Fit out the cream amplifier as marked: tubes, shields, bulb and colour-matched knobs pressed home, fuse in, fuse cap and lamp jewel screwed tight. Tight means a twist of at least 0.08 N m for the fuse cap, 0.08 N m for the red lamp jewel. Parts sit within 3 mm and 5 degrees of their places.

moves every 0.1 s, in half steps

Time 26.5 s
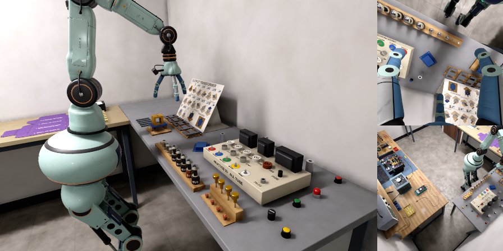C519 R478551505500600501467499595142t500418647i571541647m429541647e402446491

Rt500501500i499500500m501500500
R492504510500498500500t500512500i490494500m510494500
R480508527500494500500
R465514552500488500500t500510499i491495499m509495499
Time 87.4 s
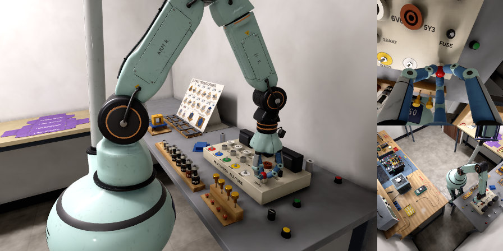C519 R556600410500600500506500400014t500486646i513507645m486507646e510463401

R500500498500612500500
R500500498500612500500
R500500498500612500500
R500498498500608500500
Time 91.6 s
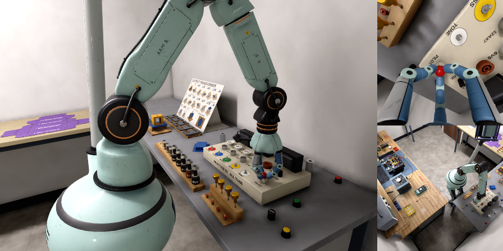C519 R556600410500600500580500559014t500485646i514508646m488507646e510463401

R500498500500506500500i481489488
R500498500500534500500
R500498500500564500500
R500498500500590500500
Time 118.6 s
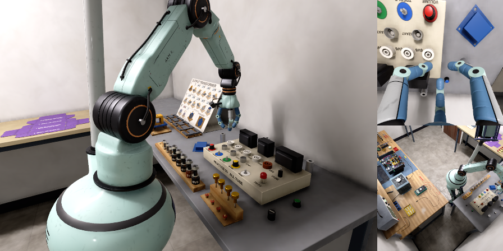C519 R542588498500600500501500600037t500474647i523513647m477513647e502475439

R581494571500496498500
R581510571501496498500
R573534563501496498500
R560560553
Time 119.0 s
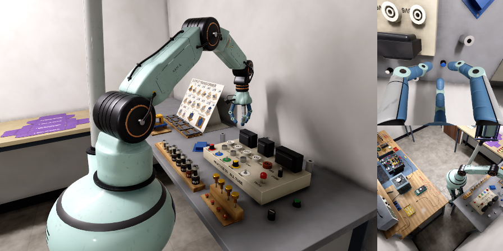C519 R559591513500600499498501600037t500474647i523513647m477513647e511493449

R542578539502498500500
R526582524
R513570511
R505554505
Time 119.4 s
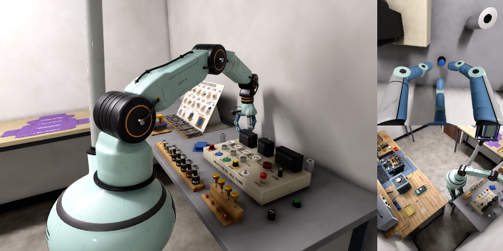C519 R565607518499600500497500600037t500474647i523513647m477513647e516511455

R500534502
hold
R500502500
hold
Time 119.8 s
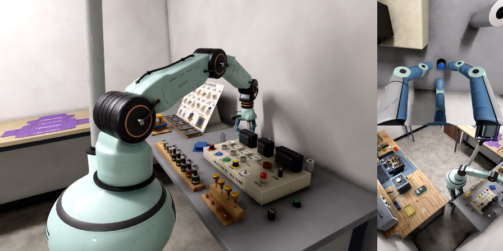C519 R566611519500600500497500600037t500474647i523513647m477513647e516514455

hold
R496514501t500506500i495497500m504497500
R494528501
R494532501t500506500i495497500m504497500
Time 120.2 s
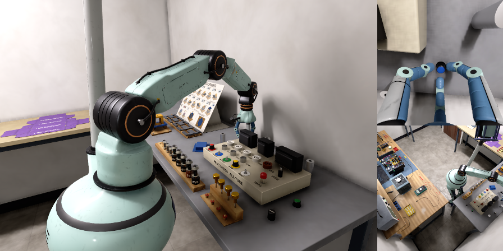C519 R565615519500600500497500600028t500479647i519511647m480511647e516515456

R499524502t500506500i495497500m505498500
R500514500t500506500i495497500m505498500
Rt500506500i495497500m505498500
R500500500t500506500i495497500m505497500
